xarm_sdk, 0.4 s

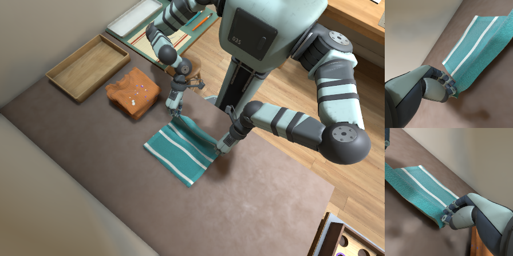R 376 -93 872, 1 24 -97, 100 4 2, 1, tips 14 35 103, 17 49 106, 4 48 105, -11 42 102. L 379 141 871, -8 0 -100, -99 8 8, 1, tips 14 -36 102, 18 -50 105, 4 -49 104, -11 -45 103. Base. Camera 651 145 1616, -32 -18 -93, -63 78 7
right.set_servo_cartesian([376.3, -92.6, 872.3, 178.6, -14.1, 92.9])
right.set_gripper_position(12)
right.move_thumb(14.1, 34.9, 103.1)
right.move_index(16.8, 49.0, 105.6)
right.move_middle(3.9, 48.3, 105.4)
right.move_ring(-10.9, 41.8, 101.9)
left.set_servo_cartesian([379.1, 141.0, 871.4, 175.3, -0.3, -94.4])
left.set_gripper_position(13)
left.move_thumb(14.3, -36.0, 102.0)
left.move_index(17.9, -50.4, 105.0)
left.move_middle(3.9, -49.2, 104.3)
left.move_ring(-10.7, -45.1, 102.5)
base.move(0.0, 0.0, 0.0)

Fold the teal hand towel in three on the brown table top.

right.set_servo_cartesian([407.3, -99.3, 887.1, 185.3, -12.8, 92.5])
right.set_gripper_position(6)
right.move_thumb(14.8, 49.3, 96.7)
right.move_index(17.0, 37.1, 101.3)
right.move_middle(4.1, 41.5, 102.3)
right.move_ring(-10.9, 42.6, 101.9)
left.set_servo_cartesian([410.1, 139.4, 888.8, 169.8, -0.4, -94.3])
left.set_gripper_position(1)
left.move_thumb(14.8, -48.0, 96.9)
left.move_index(17.2, -39.5, 101.0)
left.move_middle(4.0, -45.4, 102.4)
left.move_ring(-10.8, -45.0, 102.5)
